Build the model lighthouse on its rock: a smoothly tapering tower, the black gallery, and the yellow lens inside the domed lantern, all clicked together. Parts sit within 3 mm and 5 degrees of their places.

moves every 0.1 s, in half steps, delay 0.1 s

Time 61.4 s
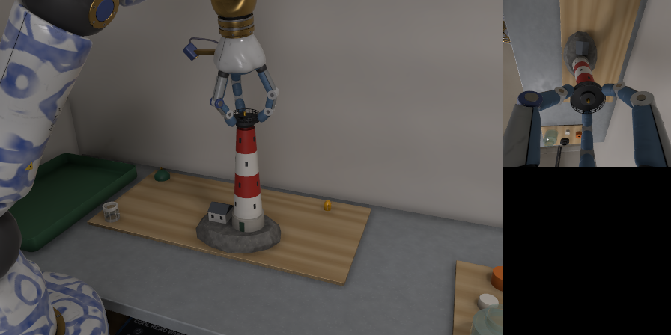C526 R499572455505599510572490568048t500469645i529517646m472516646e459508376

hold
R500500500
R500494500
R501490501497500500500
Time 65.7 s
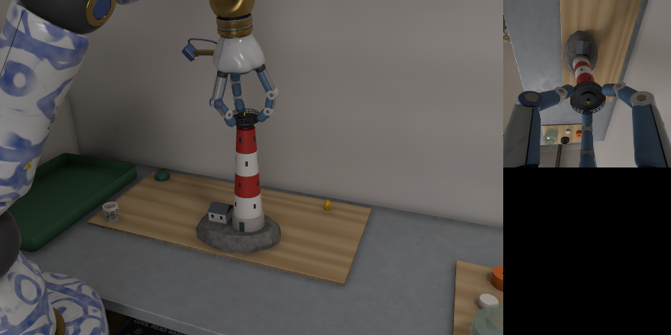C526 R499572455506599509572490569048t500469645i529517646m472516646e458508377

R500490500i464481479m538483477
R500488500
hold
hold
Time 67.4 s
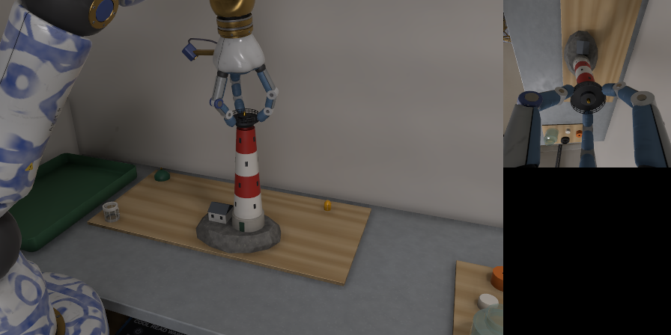C526 R499572455506599509572490569048t500470645i529517646m473517646e459509377

hold
R500500500
R500494500
R500490500
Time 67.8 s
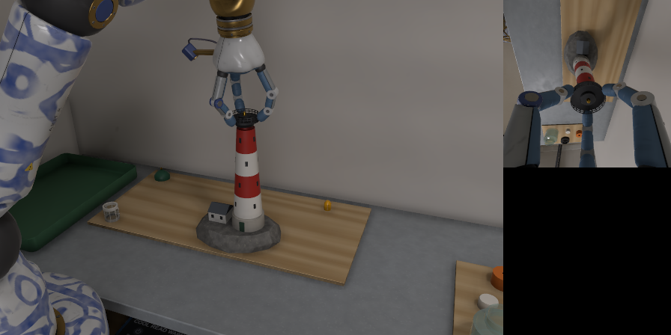C526 R499571455506599509572490569048t500469645i529517646m472517646e458509377

R500488500
hold
hold
R501498499
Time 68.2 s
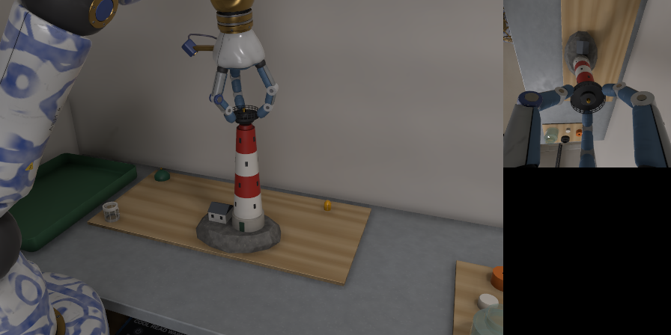C526 R499570455505599509572490569048t500469645i529517646m472517646e458508377

hold
hold
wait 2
R500504503499500501500
R500508506497500503500
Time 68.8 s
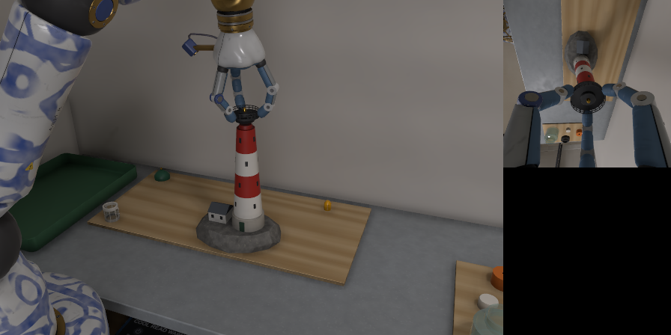C526 R499570455505599509572490569048t500469645i529517646m472517646e458508377

R500508503
R499508501
R500508500
R500508500
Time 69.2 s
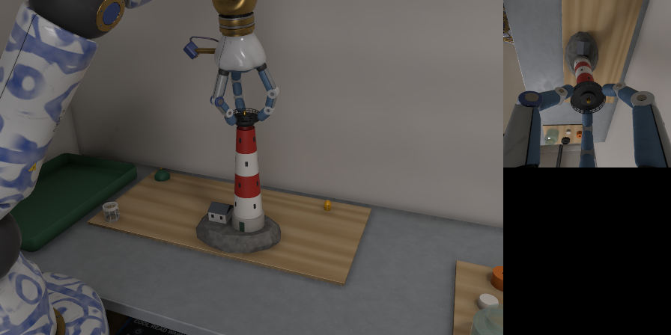C526 R499572455504600508572492569048t500469645i529517646m472517646e460509378

R500504500
hold
hold
R500506500t500530486i459479474m541479473
R500510500t500531485i458479473m542479472
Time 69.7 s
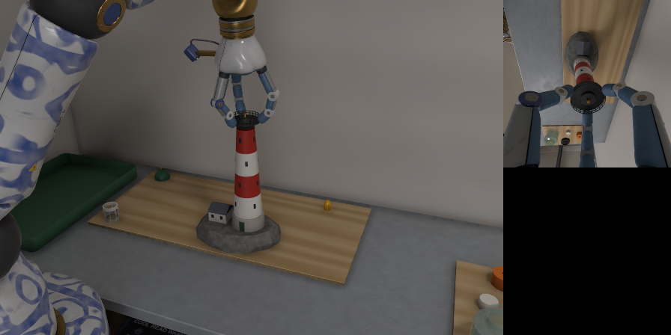C526 R499572455504600508572492569048t500469645i529517646m472517646e460509378

R500512500
R500516500
R500520500
R500522500t500531484i460476474m540475473
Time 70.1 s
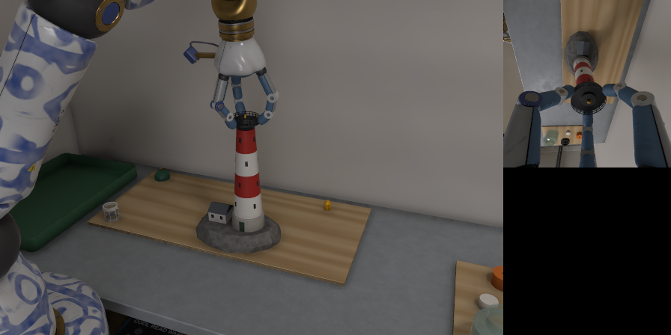C526 R499573455505600508572491569048t500470645i529518645m472517646e460509378

R501522501
hold
hold
R501522501t500532484i458476472m542475471
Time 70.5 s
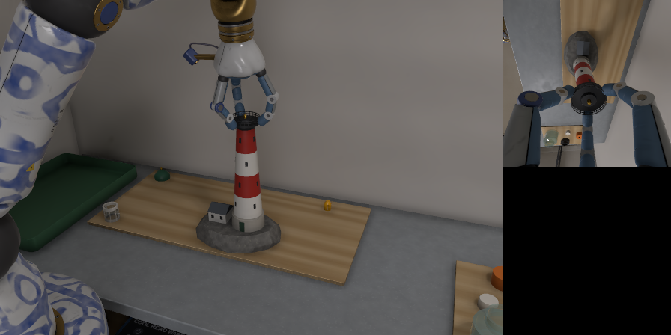C526 R499574455505600508572491569048t500471645i529517645m472517646e460509378

Rt500533483i457475471m543475470
R501524501m543474469
R501524501i457475470
R501524501
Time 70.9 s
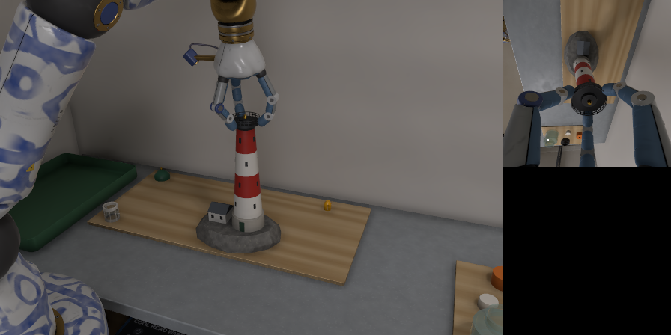C526 R499574455505600508572491569048t500471644i530517645m472517645e460509378

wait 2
R501512501
R501502501
R501498501
R500496500
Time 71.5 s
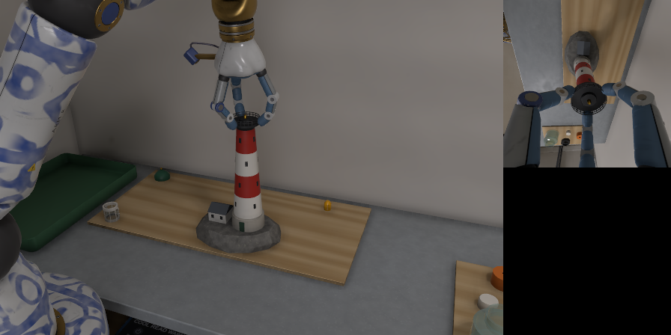C526 R499574455504600507572492569048t500471645i530516646m472517646e460509378

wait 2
Rt500518493i475486489m525486489
R500496500t500501500i499500500m501500500
Rt500499500i501500500m499500500
Rt500499500i501500500m499500500
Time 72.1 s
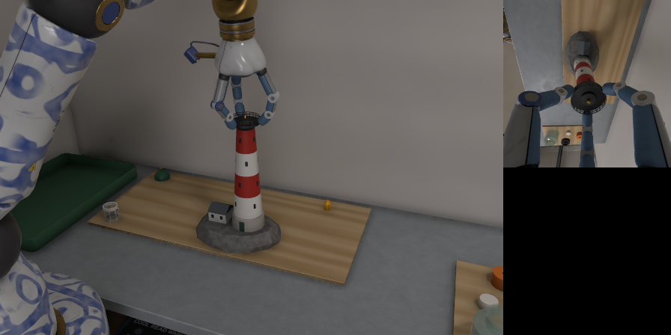C526 R499573455504600507572492569051t500469645i531517646m471517646e460509378

Rt500499500i501500500m499500500
Rt500498500i501501500m499501500
Rt500492500i505503500m494503500
Rt500492501i505503500
Ri503502500m496502500
hold
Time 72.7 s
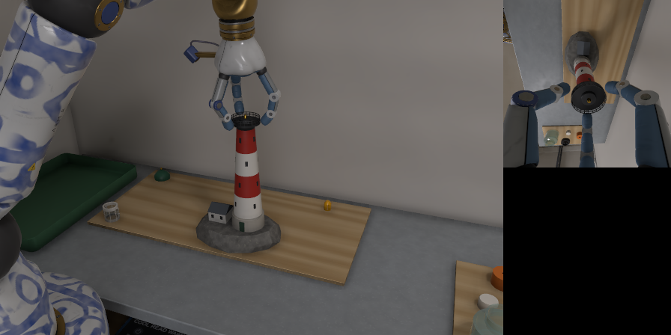C526 R499573455504600508572492569064t500461646i536520646m465520647e459509378

Rt500499500
Rt500499500
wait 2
R500492500
R500480500501500499500
R500464500504500493500
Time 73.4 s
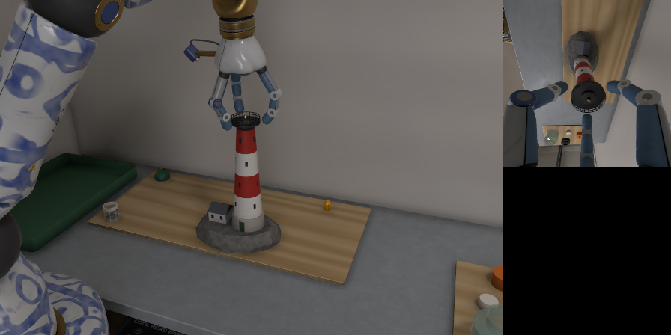C526 R499571455505600508572491569067t500459646i536520646m464521647e459509378

R500450500509500487500e472482483
R502438504515500484500
R509438508517500481500
R521450519517500481500
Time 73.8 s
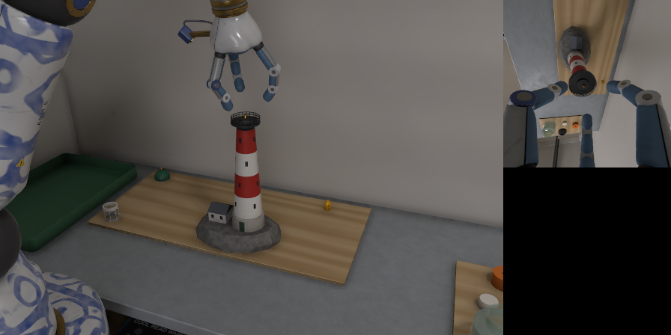C526 R500561456514598516571479567067t500459646i536520646m464521647e454506375

R532468527515500484500
R534486525509500490500
R525496520
R512500511
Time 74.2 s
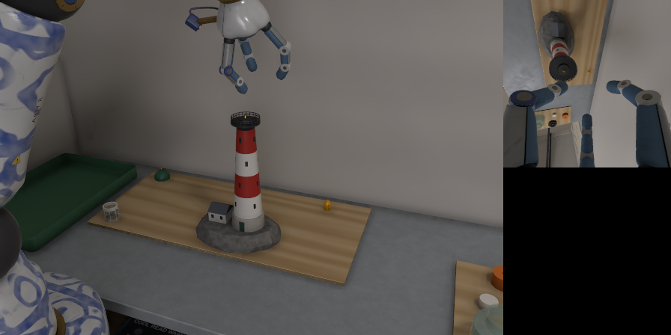C526 R507555461524594524568466565067t500459646i536520646m464521647e453505376

hold
hold
hold
B500499500
B502491500
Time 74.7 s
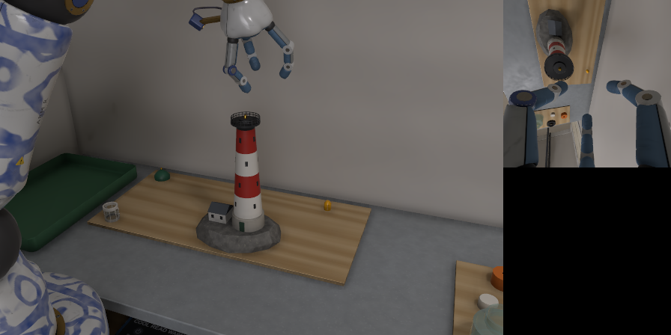C526 R508555462524594524568466565067t500459646i536520646m464521647e453506376

B506477500
B510463500
R506502500 B511456500
B510459500
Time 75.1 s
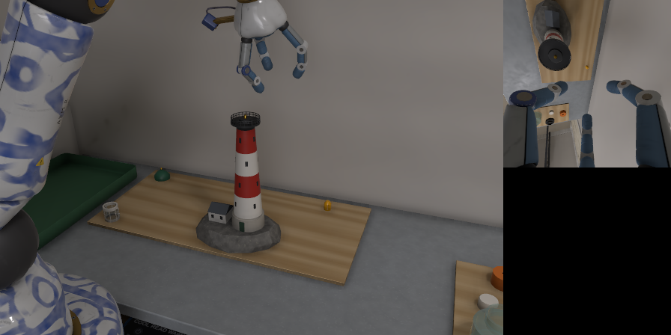C526 R516555461524594524568466565067t500459646i536520646m464521647e462505375

B508470500
B504486500
hold
hold
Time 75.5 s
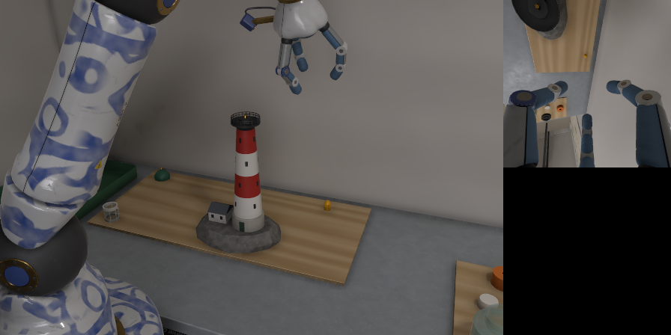C526 R530555459523594524568466565067t500459646i536520646m464521647e475506373

hold
hold
hold
hold
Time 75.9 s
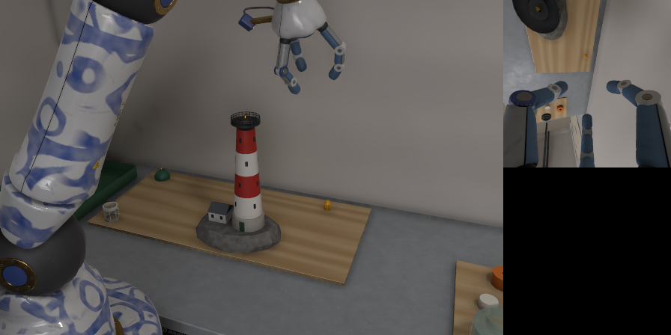C526 R529555459524594524568466565067t500459646i536520646m464521647e475505373

R508516510t500505500i496498500m504498500
R515534519501500499500t500510500i491495500m509495500
R523554529507500495500t500512500i490495500m510494500
R527568533511498491500t500504499i494497499m505497499
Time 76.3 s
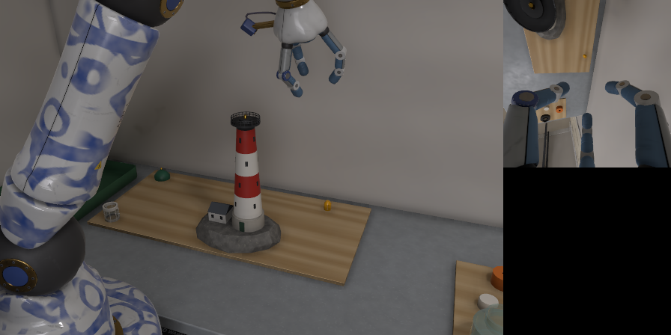C526 R531559461524594524568466565058t500464647i533518647m468519647e477507374

R527582535516498485500t500516495i480489492m520488492
R529590537523498480500t500502500i497499500m502499500e510504495
R526594534522498482500t500510497i488493495m512493495e516510501
R524596533515496489500t500495503i507504504m493504504e528520514
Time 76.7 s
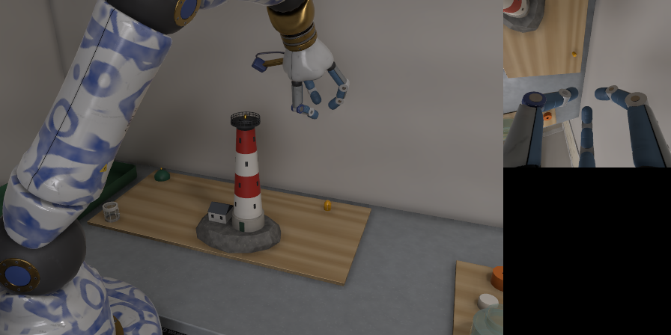C526 R537575469533588534563453561027t500477644i518510643m482510643e480508375

R523598531506496497500t500495502e543532530
R523596529497498506500e554546538
R521590527488498513500m497502501e563562544
R520584526480498522500
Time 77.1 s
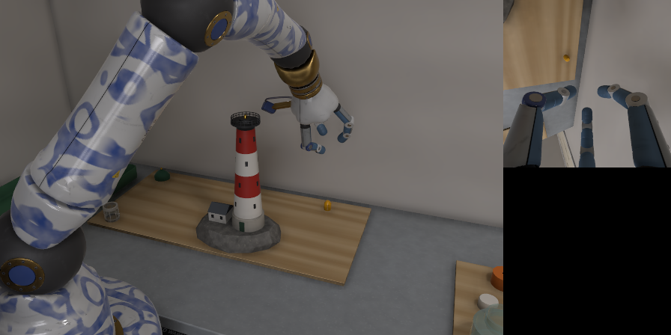C526 R542596475534585539561448560039t500472646i524514647m476513647e489515381

R517576520476498524500
R512572516476496524500
R511572515477498522500
R511572512481498518500
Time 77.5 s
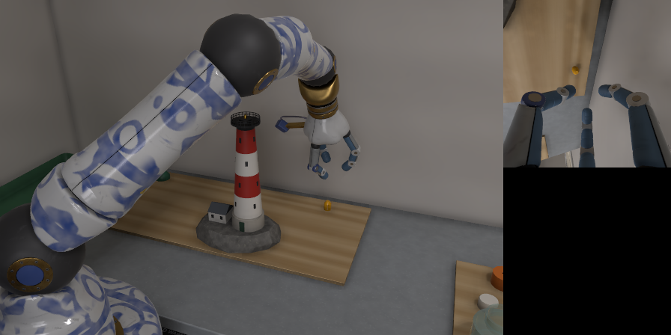C526 R545615480516596523567473569041t500472646i525514647m476514647e503536395

R505558510489498512500
R503540506496500504500
R501522501
R500508500
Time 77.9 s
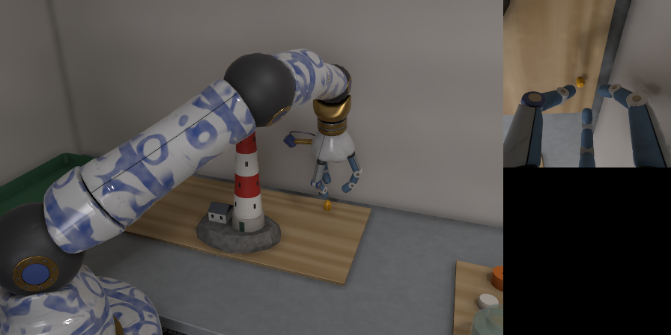C526 R546626481508598516568483571041t500472646i525514647m476514647e506544401

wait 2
R500500500
hold
Rt500503500i497498500m503498500
R496508499t500505500i495497500m505497500
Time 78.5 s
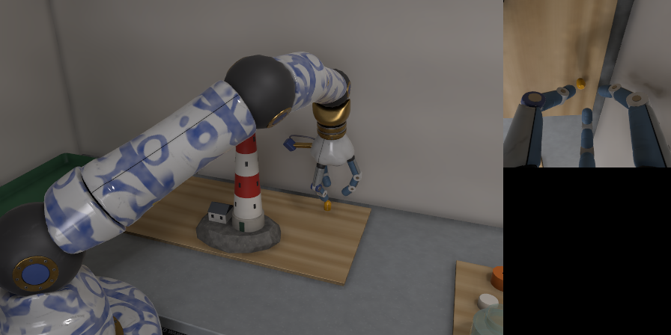C526 R546627481509598516568483571041t500472646i525514647m476514647e506544401

R490516496m505497500
R488524495t500505500i495497500m505497500
R491526498t500505500i495497500m505497500
R496522499t500505500i495497500m505497500
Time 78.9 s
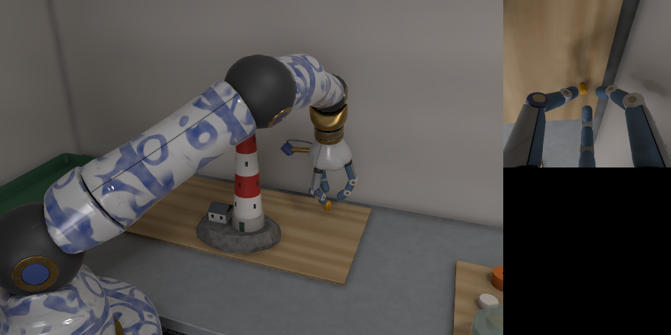C526 R544631480509598516568483571028t500478646i519511647m481511647e506544400

R497516500t500505500i495497499m505497499e507510501
R497510500t500505500i495497499m505497499e507510498
R499508499t500505500i495497500m505497500
Rt500505500m504498500
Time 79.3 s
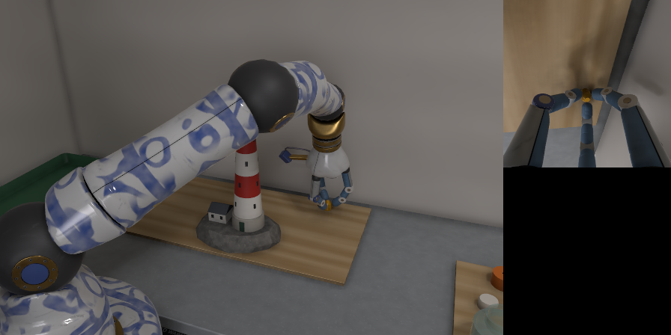C526 R544634480509598516568483571014t500484647i513508646m487507646e507546400

Rt500501499i498499499m502499499
Rt500505497i492495495m507496495
Rt500509495i487492492m512493492
Rt500510495i486492492m513493492
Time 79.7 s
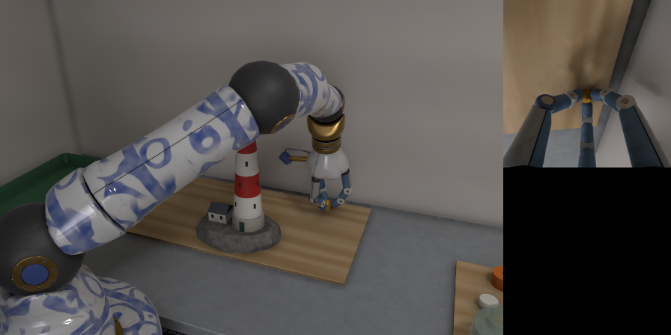C526 R544634480509598516568483571012t500486646i512507647m489506646e507546400

hold
hold
R499478501
R497454503501500499500
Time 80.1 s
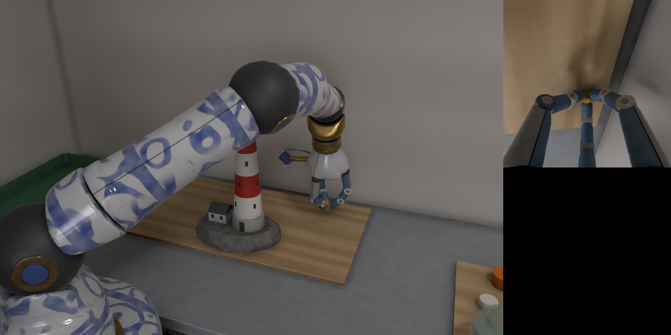C526 R544634480508598516568483571011t500486646i512507646m489506646e507545400

R494430503507500493500
R490416502515502487500
R486414501523504480500
R483420498527504476500e459420447
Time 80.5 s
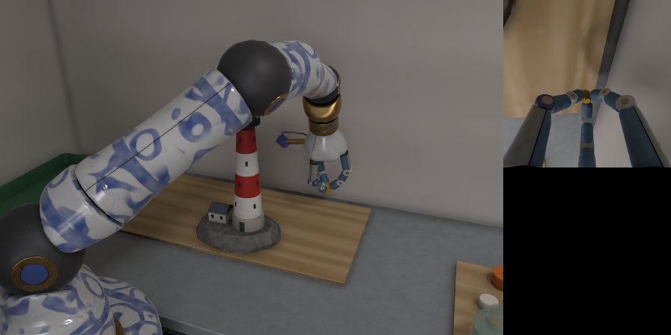C526 R543621481514597521567475569011t500486646i512507646m489506646e503536396

R483426495528502474500
R478428494529502477500
R470422489529502480500
R464412483526504483500
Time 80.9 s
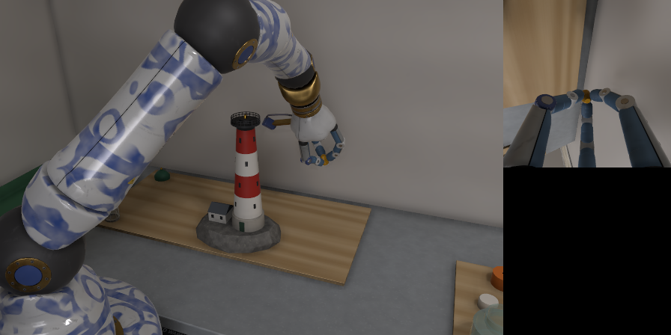C526 R540604481531586540562450560011t500486646i512507646m489506646e492519386

R456406477517504491500
R451406474506502500500
R447412469493502510500e455472457
R442420466483502519500e471482466
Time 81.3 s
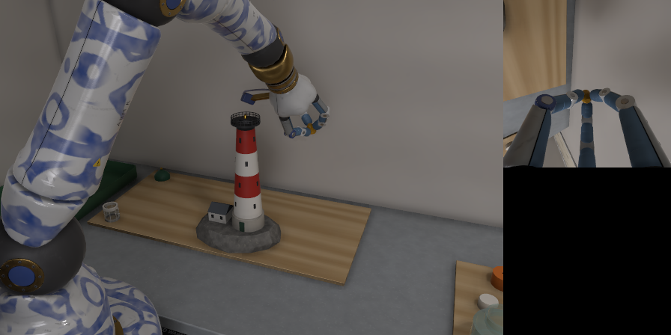C526 R531585477539578550559438551011t500486646i512507646m489506646e475506377

R443434467476502524500e488492484
R447446469470502527500e503502500
R450458466469502528500i487492492m512494494e512506511
R449464464467500527500e513506515
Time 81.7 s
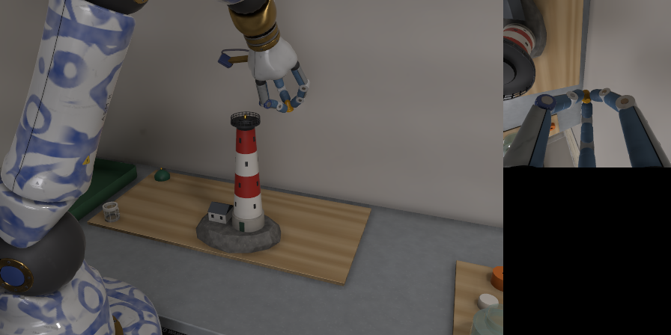C526 R519570469528589536568455558011t500486646i512507646m489506646e470503372

R443470459469500526500e505502512
R438476455471502523500e496500507
R443488459480500517500
R456502468488500511500
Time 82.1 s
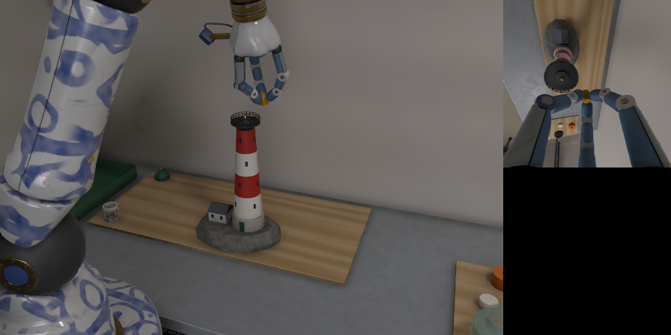C526 R505564459511598515575482563011t500486646i512507646m489506646e468503374

R473508479
R488510489
hold
hold
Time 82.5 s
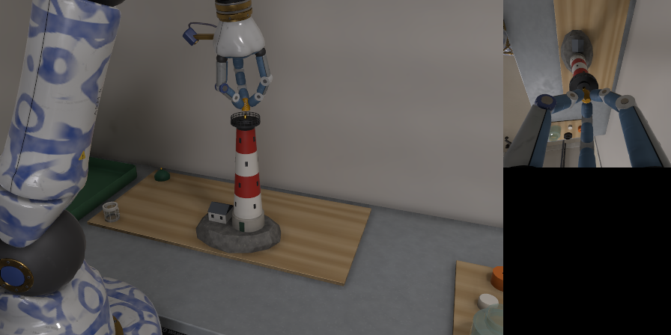C526 R500565456508599511576487564011t500486646i512507646m489506646e465502373

R500500500
hold
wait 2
R500504500504500501500
R500510500507500501500
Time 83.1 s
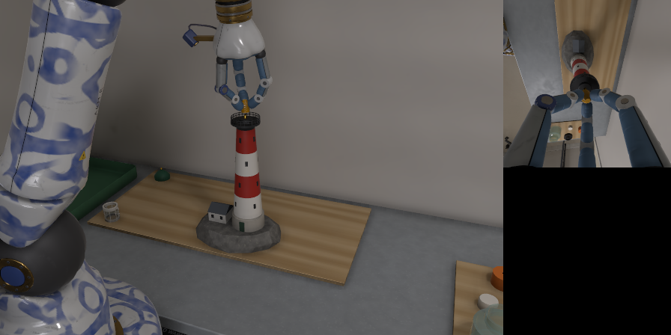C526 R500565456508599511576487564011t500486646i512507646m489506646e466502373

R500512500
R500512500503500500500
R501512499i487491492m512495494
R499510499
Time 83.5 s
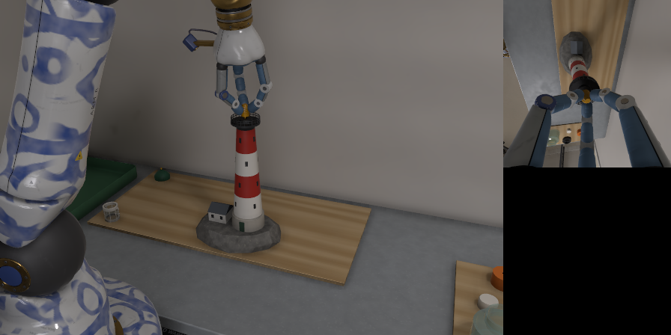C526 R500568456507599515576485564011t500486646i512507646m489506646e464501371

hold
R500502500
hold
hold
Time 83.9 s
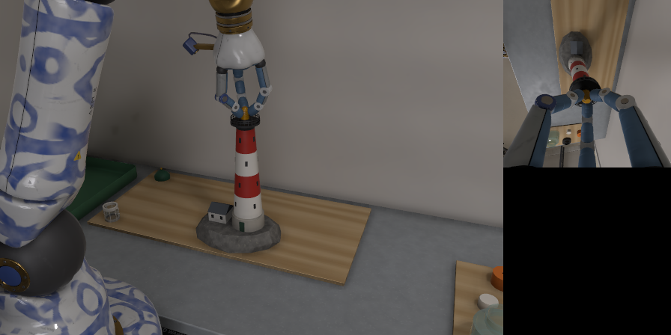C526 R500569456507599515576485564011t500486646i512507646m489506646e464501371

Rt500505498i493495496m506497497
Rt500499500i499500500m501500500
Ri501500500m499500500
Rt500498500i501501500m499501500
Rt500498500i502501500m498501500
Rt500497500i502501500m498501500
Ri502501500m498501500
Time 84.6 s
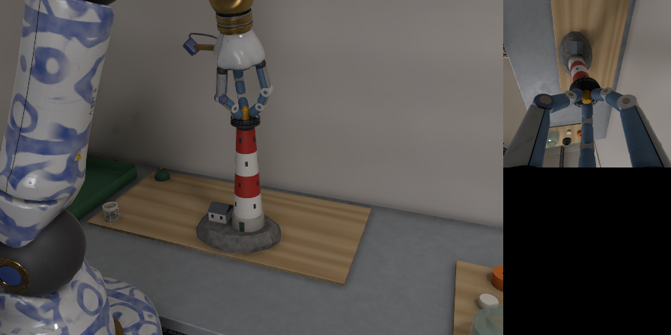C526 R500569456507599515576485564016t500483646i514508647m487508646e464501371

Ri502501500m497502500
Rt500499500i502501500
Rm498501500
hold
Rm499500500
hold
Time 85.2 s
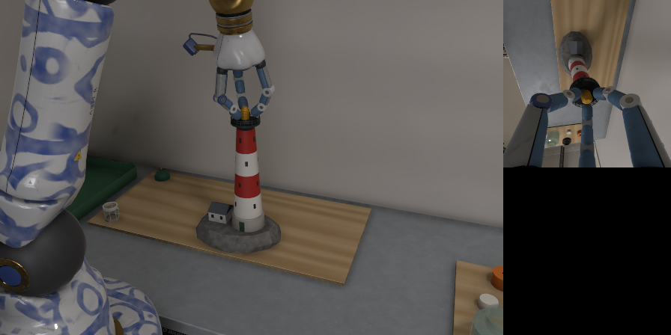C526 R500569456507599515576485564022t500481646i517510647m483510646e464501371

hold
R500488500t500494500i505503500m495503500
R494476500t500488500i510506500m490506500
R476468505501498499500t500484500i514508500m486508500
R455470511504496498500
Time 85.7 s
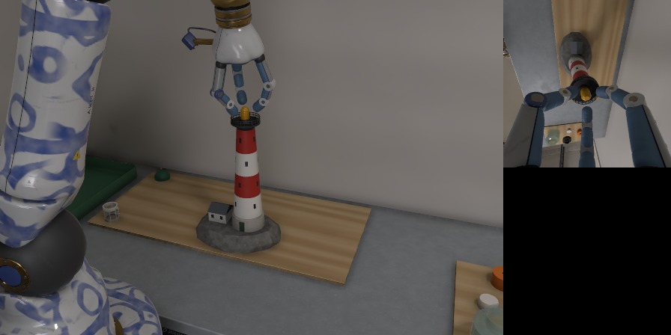C526 R498565456507599515575484564043t500469646i525515647m475515646e462500371

R440492513508494497500e437484495
R430520515510492495500e443486486
R423542517514490494500e483496468
R417556517519486493500e522504449
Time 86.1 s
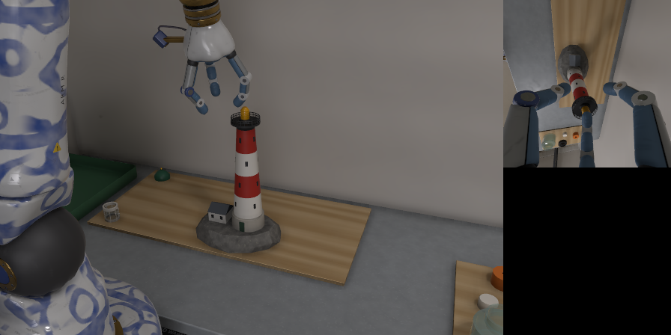C526 R483568460511597523571476566057t500464646i532518647m468518646e452498369

R414560514524482495500e529506450
R410564516522480496500
R412568517515480498500
R416570518509480502500
